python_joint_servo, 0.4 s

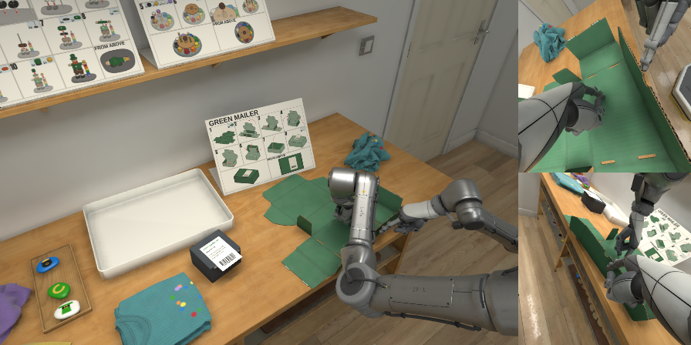R joints 5 16 -39 132 4 -89 20, 455 -85 873, 2 0 -100, 89 46 1, 0, tips 27 85 102, 29 129 127, 5 44 70, -11 41 63. L joints 47 18 -46 87 51 -88 -17, 626 35 857, -9 35 -93, -25 90 36, 0, tips 27 -86 102, 32 -121 130, 5 -43 70, -11 -41 63. Torso joints 784. Base. Camera 174 795 1780, 59 -52 -62, -67 -74 -2
right.servo_j([0.087, 0.281, -0.683, 2.303, 0.067, -1.547, 0.345])
right.gripper.move(0.000)
right.move_thumb(0.027, 0.085, 0.102)
right.move_index(0.029, 0.129, 0.127)
right.move_middle(0.005, 0.044, 0.070)
right.move_ring(-0.011, 0.041, 0.063)
left.servo_j([0.814, 0.311, -0.800, 1.513, 0.890, -1.530, -0.297])
left.gripper.move(0.000)
left.move_thumb(0.027, -0.086, 0.102)
left.move_index(0.032, -0.121, 0.130)
left.move_middle(0.005, -0.043, 0.070)
left.move_ring(-0.011, -0.041, 0.063)
torso.move(0.784)
base.move(0.000, 0.000, 0.000)

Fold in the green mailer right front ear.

right.servo_j([-0.027, 0.597, -0.473, 2.329, 0.516, -1.230, 0.045])
right.move_index(0.031, 0.120, 0.130)
right.move_middle(0.006, 0.044, 0.070)
right.move_ring(-0.011, 0.040, 0.064)
left.servo_j([0.825, 0.301, -0.828, 1.481, 0.884, -1.551, -0.301])
left.move_thumb(0.028, -0.086, 0.101)
left.move_index(0.035, -0.115, 0.132)
left.move_middle(0.006, -0.043, 0.069)
left.move_ring(-0.011, -0.040, 0.063)
